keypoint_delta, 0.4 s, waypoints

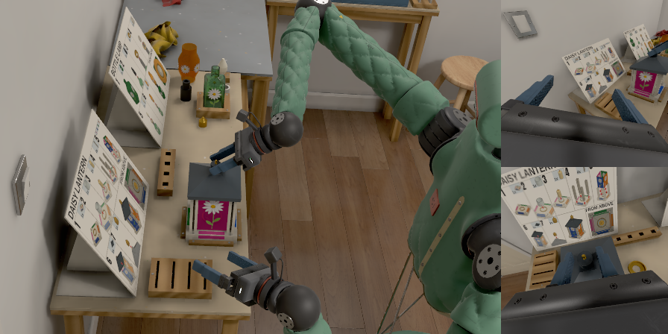R 9 1138 1409, -81 59 -2, -2 0 100, 42. L 24 1077 1010, -78 11 62, 60 43 67, 110. Camera 2115, 6 63 78, 100 -9 0

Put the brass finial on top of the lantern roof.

R495450527512508477501508496 L500500500501500499501499499
